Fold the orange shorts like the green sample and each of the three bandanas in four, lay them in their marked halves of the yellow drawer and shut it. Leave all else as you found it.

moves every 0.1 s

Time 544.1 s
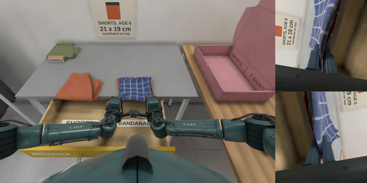C548 R512632361481525595500403526008e588586290 L484633361519525595500597474009e409588285 E500548

hold
hold
hold
hold
R500500500500500500508
hold
R500500500500500500508
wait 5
R500501498499500500505 L500501498499500500500
R500502495498500500500 L500502495497500500500
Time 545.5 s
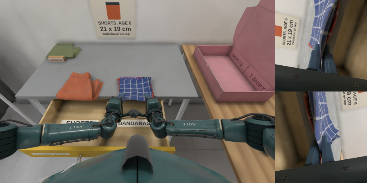C548 R512632361480526595500403526006e588586290 L484633361519526595500596474007e409588285 E500548

R500504491496500500500 L499503491496501500500
R500505489494500500500 L499504488494501500500
R500506487492500500500 L499506486493500500500
R501508486491500500500 L500508486492500500500
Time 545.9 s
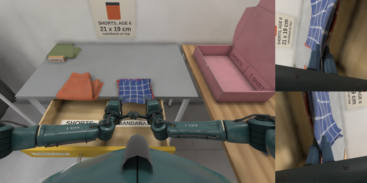C548 R512633357480532593500405533006e590586290 L484634357519532593500594467007e407587284 E500548

R501511486491500500500 L500510486491500501500
R501513486490500500500 L500510487491500501500
R500510488490501500500e502496502 L500509488491500500500
R500509489490500500500 L500509488490500500500
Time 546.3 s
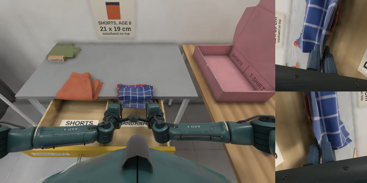C548 R512637351480544588500411545006e591586289 L484638350519544588500589455007e405586283 E500548

R500510489490500500500 L500510489490500500500
R500511488490500500500 L500511489490500500500
R500510489491500500500 L500510488490500500500
R500510489491500500500 L500510489490500500500
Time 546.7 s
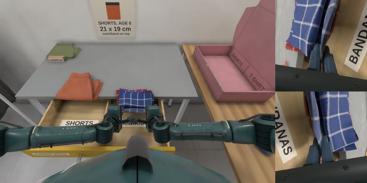C548 R512642346480556580500418557005e592585289 L484642345519556580500582443007e404586284 E500548

R500510489490500500500 L500510489490500500500
R500510490490500500500 L500510489490500500500e499495504
R500509490490500499500 L500510489490500500500e500495505
R501510490490500500500 L500510490490500500500
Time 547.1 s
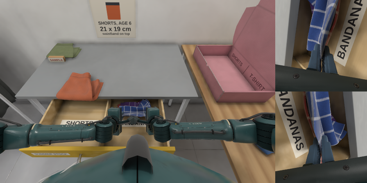C548 R512646342480567572500427568005e592584290 L484646341519567571500573432007e404584285 E500548

R500510490490500500500 L500510490490500500500
R500509490490501500500 L500509490490500500500
R500508490490501500500 L500508491490500500500
R500507490490500500500 L500507491490500499500
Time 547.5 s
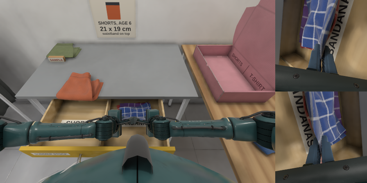C548 R512650337481577561500438578005e592583290 L484650337519577561499562422007e404583286 E500548

R500506491490500500500 L501506491490500499500
R500505491489500500500 L500505490490500500500
R500505491489500500500e499492506 L500505491490500500500
R501505491490500500500 L500504491490500500500
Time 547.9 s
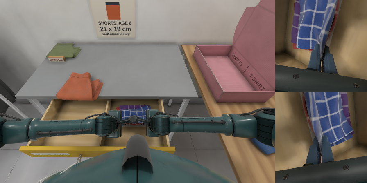C548 R512652333480585549500450587005e592581292 L484653333519585549500550413007e404581287 E500548

R500504490490500500500 L500503490490500500500
R500502490490500500500 L500503489489500500500
R500501489490500500500 L500502489489500500500
R500501488490500500500 L501501489490500500500
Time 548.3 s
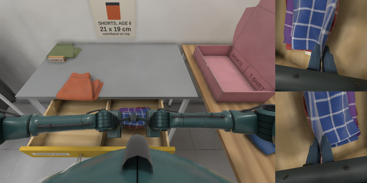C548 R512653329480591536500463593006e592580293 L484654328519591536500536407007e404579289 E500548

R500501488490500500500 L501500488491500500500
R500501488491500500500 L500500488491500500500
R500501490493500500500 L500500490493500500500
R500500493495500500500 L500501493495500500500
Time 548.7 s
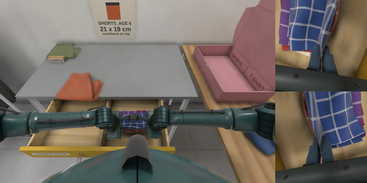C548 R512654324480595524500475597006e592579294 L484654324519595525500525403007e404578290 E500548

hold
L500500499
hold
hold
R500498501 L500498502
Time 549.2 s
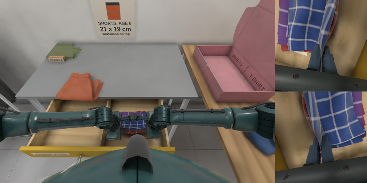C548 R512653323480595522500477597006e592578294 L484654323519596523500523403007e404578290 E500548

R500495503 L500495503
R500491505501500500500 L500491506501500500500
R500488507502500499500 L500488507502500500500
R501486509502500499500 L500486509502500500500e499491506
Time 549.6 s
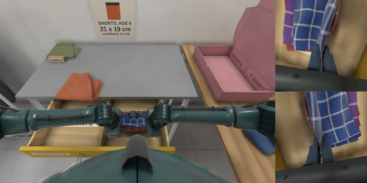C548 R512651325480595523500476597005e593577295 L484651324519595524500524403007e404577291 E500548

R500485511502500500500 L500486510
R500486511502500500500 L500486511502500500500
R500486511502500500500 L500486511
R500486511502501500500 L500487512502500500500
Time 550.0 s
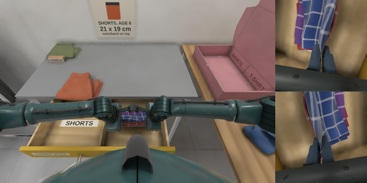C548 R512644330481594527500473596005e593574297 L484644329519595526500527404007e403573293 E500548

R500487512 L501487513
R500487513501500500500 L501487513501500500500
R500487514 L500487513501500500500
R500488513502500500500 L499488513501500500500
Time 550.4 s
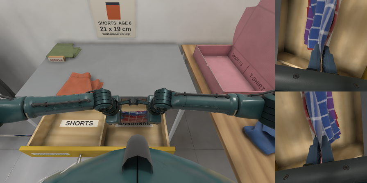C548 R512638335481594528500471596005e593571298 L484639335519594528500529404007e404570295 E500548

R500489514e498491506 L500489514501500500500
R500490515 L500490514501500500500
R500490515 L500490515
R500491515 L500491515
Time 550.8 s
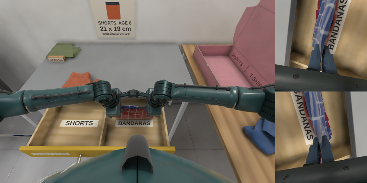C548 R512634341481594530500470595005e592568300 L484634341519594530500530405007e405568297 E500548

R500492515 L501492515
R500492515 L500492515
R500493514 L500493514
R500495511 L500495511
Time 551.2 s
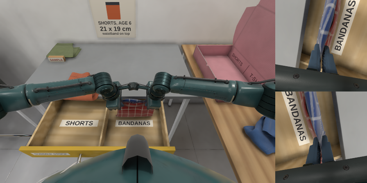C548 R512630348481594530500470595005e590566302 L484631347519594529500530405007e406566299 E500548

R500497508501500500500 L500497508
L500498504
R500499501
L500500500
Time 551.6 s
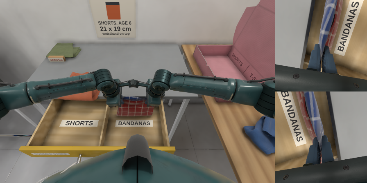C548 R512630350481593531500469595005e590565303 L484630349519594530500530405007e407566299 E500548

R500500500
hold
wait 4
R500500498501500500500 L500500498502500500500
R500500497502500500500 L500500497503500500500
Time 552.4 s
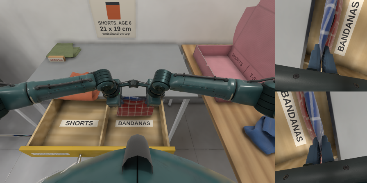C548 R512630349481593531500468595005e590565302 L484630349519593531500531405007e407566299 E500548

R500500495504500500500 L500501494505500500500
R500501493506500500500 L499501493506500500500
R501501492508500500500 L499501491507500500500
R500501491508500500500 L500501491508500500500
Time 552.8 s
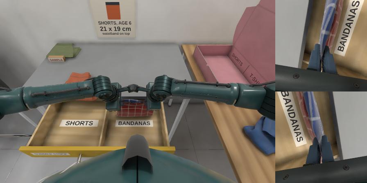C548 R512630347481590539500460592005e592567301 L484631346519590538500539408007e404567297 E500548

R500502491508500500500 L500502491508500500500
R500502491508500500500 L500502491508500500500e495503494
R500502491508500500500 L500502491508500500500
R500502490507499500500 L500502491508500500500
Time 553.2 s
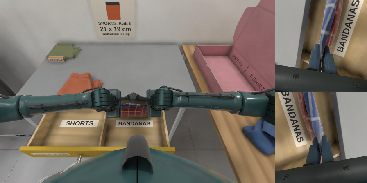C548 R512631343481585549500450586005e594570298 L484632342519585549500550413007e402570294 E500548

R500503490506499499500 L499503490507500500500
R500503491505500500500 L500503490506500500500
R500504491504500500500 L500504490504500500500
R500506490503500500500 L500505491503500500500
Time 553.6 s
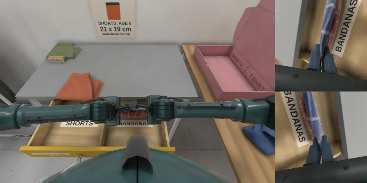C548 R512632339481581556500443582005e595573296 L484633338519580556500557418007e401573291 E500548

R500507490503500500500 L500506490502500500500
R500507490 L500507490502500500500
R500508490502500500500 L500508490502500500500
R500508491502500500500 L500509491502500500500
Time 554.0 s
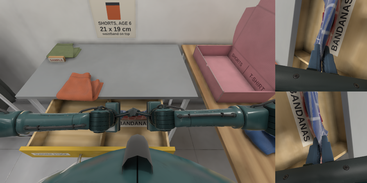C548 R512635335481579558500441580005e596576294 L484636334519579559500560420007e400576289 E500548

R500509491e500504498 L500509492
R501508492 L500509492
R500508493498500500500 L500508492498500500500
R500509493496500500500 L500509493496500500500
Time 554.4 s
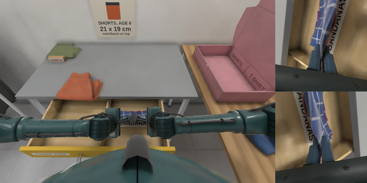C548 R512639331481579558500441580005e596577293 L484639331520578559500560420007e400578287 E500548

R500510493495500500500 L500510493495500500500
R500510493495500500500 L500510493495500500500
R500510493495500500500 L500510494495500500500
R500510493495500500500 L500510494495500500500
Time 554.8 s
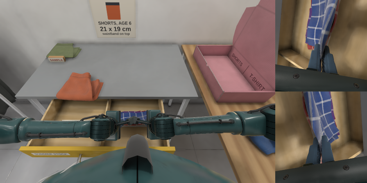C548 R512643328481583552500447585005e595578293 L484644328519583553500554416007e401579287 E500548

R500510494495500500500 L501510494495500500500
R501510494494500500500 L501510494494500500500e503498504
R501510495493500500500 L500510494493500500500
R500511495492500500500 L499510495492500500500
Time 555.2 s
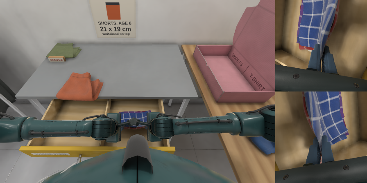C548 R512647326481587546500453588005e595579292 L484648325519586547500548412007e402578288 E500548

R500511495492500500500 L500511495492500500500
R500510494492500500500 L500510495492500500500
R500509494492500500500 L500510494492500500500
R500508494492500500500 L500508494492500500500
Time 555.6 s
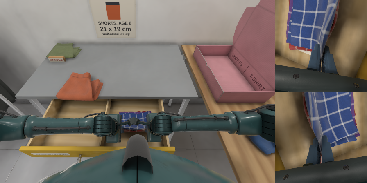C548 R512652323481592534500465594005e594579293 L484653323519592535500536407007e403578289 E500548

R500507494492500500500 L500507494492500500500
R500505494493500500500 L500505494493500500500
R500504495495500500500 L500504495494500500500
R500503497496500500500 L500503497496500500500
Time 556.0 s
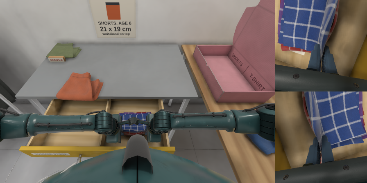C548 R512654321481595526500474596006e593579293 L484655320519595526500526403007e404578290 E500548

L500502499498500500500
L500501499
R500501499
hold
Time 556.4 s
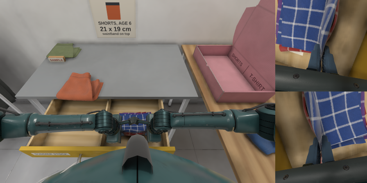C548 R512654321481595524500476597006e593579294 L484655320519595524500525403007e404578290 E500548

hold
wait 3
R500500500499500500519 L500501500500500500518
hold
hold
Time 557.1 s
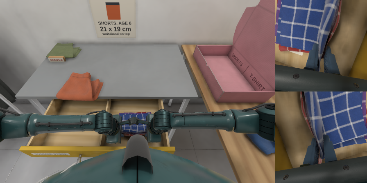C548 R512654320481595523500476597017e593579294 L484656320519595524500525403017e404578290 E500548

R500500501
hold
hold
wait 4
R500500498499501500500 L500499499498500500500
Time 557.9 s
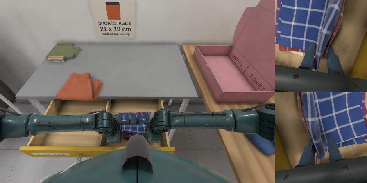C548 R512655321481595523500476597025e593579294 L484656320519595524500525403025e404578290 E500548

R500500496498501500500 L500499497497500500500
R499499494496500500500 L500499495496500500500
R499499493495500499500 L500499492494500500500
R500499492494500499500 L500498491493500500500
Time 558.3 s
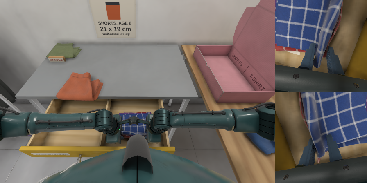C548 R512654318481596518500481598025e593579294 L484655318519596518500519402025e404578290 E500548

R500499490493500500500e500496503 L500498490493500500500
R500498489493500500500e500495503 L500498489492500500500
R500498488493500500500 L500497488492500500500
R499497490493500500500 L500496491494500500500
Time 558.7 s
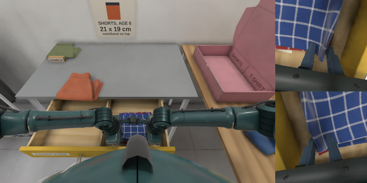C548 R512654314481598509500491600025e593577295 L484654313519598507500508400025e404577291 E500548

R500495494495501500500 L500495494495500500500
R500491497497500500500 L500492497
R500488498499500500500 L500489498
R500486499 L500486499
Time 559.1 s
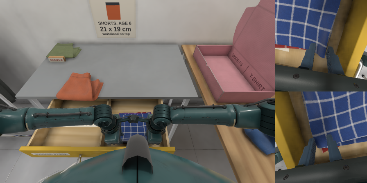C548 R512650312481598504500496600025e593576295 L484651312519598503500503400025e403575291 E500548

R500486499 L500485499
R500486500501500500500 L500486500501500500500
R499487500502500500500 L500487500502500500500
R500487501502500500500 L500487500502500500500
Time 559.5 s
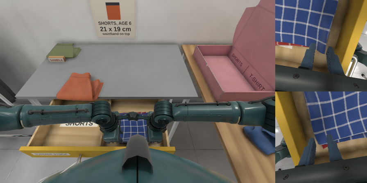C548 R512644312482598505500495600025e594574296 L484645311519598505500505400025e402573292 E500548

R500487500502500500500 L500487500502500500500
R500487500502500500500 L500488501502500500500
R500488501502500500500 L500488501502500500500e498493503
R500488501502500500500 L500487501502500500500e498492503
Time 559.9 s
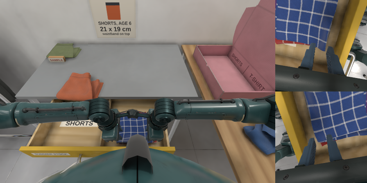C548 R512639312481598508500491600025e595572297 L484639312519598508500508400025e401571292 E500548

R500487501502500500500 L500487500502500500500
R499486501502500500500 L500487501503500500500
R499487502502500500500 L500488501
R500488502502500500500 L500488502502500500500
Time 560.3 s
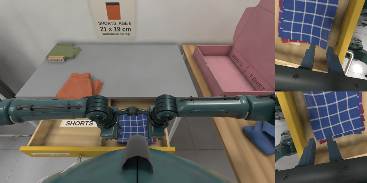C548 R512633313481598511500488599025e596569297 L484634312519598511500511401025e400568293 E500548

R500490501502500500500 L500489502502500500500
R500492501502500500500 L501491501
R500494501 L500494501501500500500
L500497500
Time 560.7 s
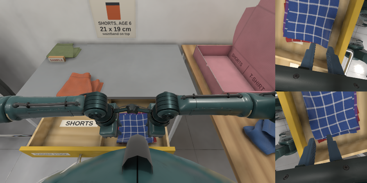C548 R512629313481597514500486599025e597568298 L484630313519597513500513401025e399567293 E500548

R500499500 L500499500
hold
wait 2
B500503500
B500508500
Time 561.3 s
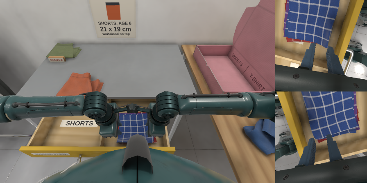C548 R512629313481597514500486599025e596568298 L484630313519597513500514401025e399567293 E500548

B500513500
B500518500
B500523500
B499528500
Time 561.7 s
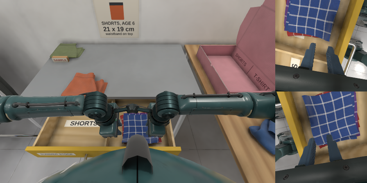C548 R512629313481597514500486599025e596568298 L484630313519597513500514401025e399567293 E500548

B499532500
B500534500
B500535500
B500536500
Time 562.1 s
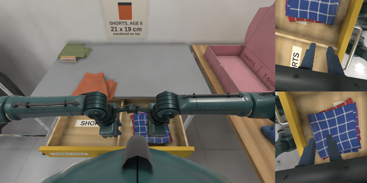C548 R512629313481597514500486599025e597568298 L484630313519597513500514401025e399567293 E500548

B499537500
B499537500
B500535500
B500533500
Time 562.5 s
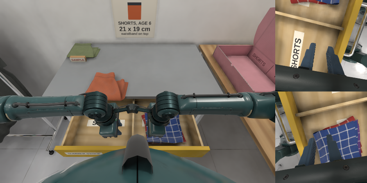C548 R512629313482597514500486599025e597568298 L484630313519597513500514401025e399567293 E500548

B500529500
B500526500
B500521500
B499517500
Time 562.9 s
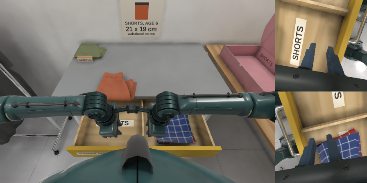C548 R512629313482597514500486599025e597568298 L484630313519597513500514401025e399567293 E500548

B499511500
B500506500
hold
hold
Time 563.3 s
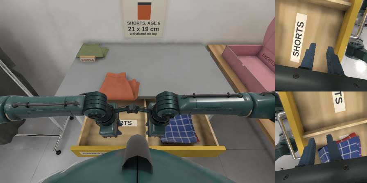C548 R512629313481597514500486599025e597568298 L484630313519597513500514401025e399567293 E500548

hold
hold
hold
R498499503503500500540 L497499503503500500540
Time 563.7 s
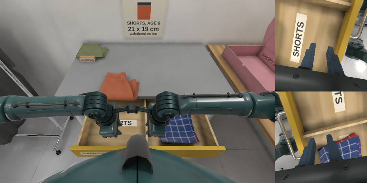C548 R512629313481597514500486599025e597568298 L484630313519597514500514401025e399567293 E500548

R495497507506500500540 L494497507506500500540
R491496511509500500540 L490496512509500500540
R489495515512500500540 L488496516512500500540
R489495518514500500536 L487495518514500500537
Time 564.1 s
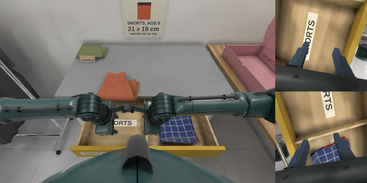C548 R508627318481594529501471596058e594568299 L479628318519594528500528404056e396566291 E500548

R488495519515499500500 L486495518515500500500
R488496519516499500500 L485497519516500500500
R488497518516500500500 L486498519516500500500
R489498518516500500500 L486498518516500501500
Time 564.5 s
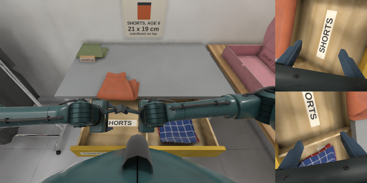C548 R503626326481585549500450587080e589570301 L474627326520585549500550413080e390566286 E500548

R489498518516500500500 L487498517516500501500
R490499517516499500500 L488499517517499500500
R490499516516499500500 L489500517516499500500
R490500516516500500500 L489500517516500500500
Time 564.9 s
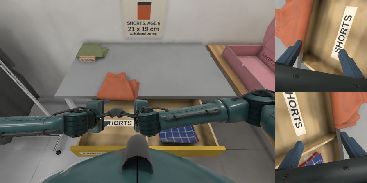C548 R499626334481571567500431573080e584573301 L469626334519571567500569427080e387568280 E500548

R491501516516500500500 L489501517516500500500
R491502515516500500500e487507500 L489503516516500500500
R491503515516500500500e487507500 L491503515516500500500
R491504515516500500500e486510499 L491504515516500501500
